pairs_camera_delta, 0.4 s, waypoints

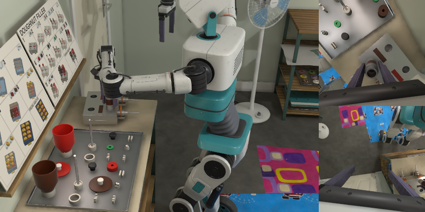R 39 -374 2214, -1 85 52, -37 48 -79, 128. L -235 -18 2010, -1 85 52, -86 -27 43, 50. Base. Camera 1128, 1 -85 -52

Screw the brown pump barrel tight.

R: position x=+0 y=+0 z=+0 | L: position x=+0 y=+0 z=+0 rotation rx=+0.7 ry=-9.6 rz=-5.7 grip=+1 | base forward=+0 left=+0 turn_left=+0.0
